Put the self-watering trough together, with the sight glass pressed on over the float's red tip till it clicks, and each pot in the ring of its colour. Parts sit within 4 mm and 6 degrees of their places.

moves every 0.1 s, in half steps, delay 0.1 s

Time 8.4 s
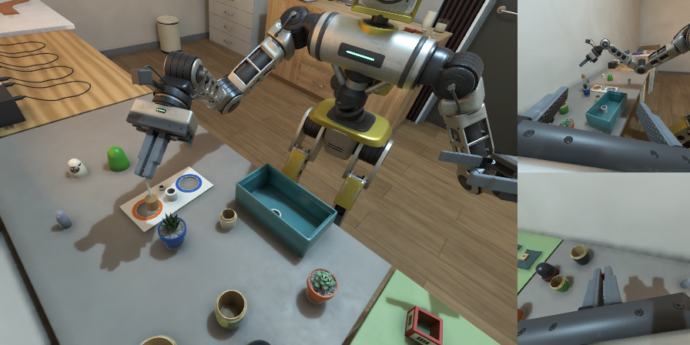C543 R460584332481554418403500523005e484597433 L598570340403507523524533591110e666611382

R605508529499482499500
R605510529500482497500
R607510531501482499500e525530512
R605508529500482500500e528528509
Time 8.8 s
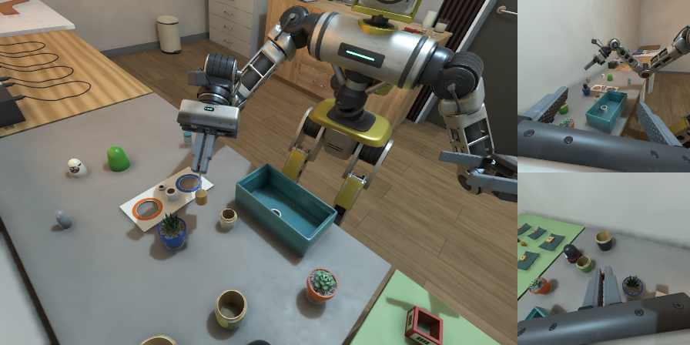C543 R483585339492554416400500510005e488604438 L598571340403507523524533591110e666611382

R605508529500482500500e527524508
R605508529500482500500e527522505
R603510529500482500500
R594520526501484499500
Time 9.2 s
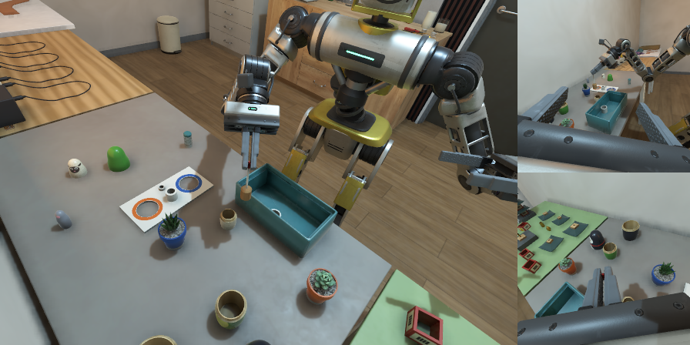C543 R509587346504554416400500495005e495611440 L598571340403507523524533591110e666611382

R580530523501486499500
R546536514
R517536506
R503522500
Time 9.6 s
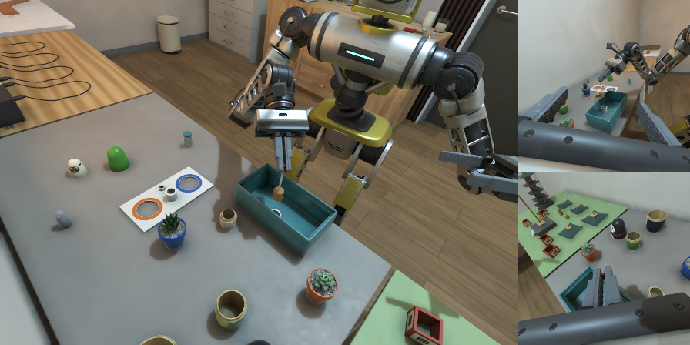C543 R523594350511554417401500487005e499615445 L598571340403507523524533591110e666611382

R500508500
hold
hold
R499514499
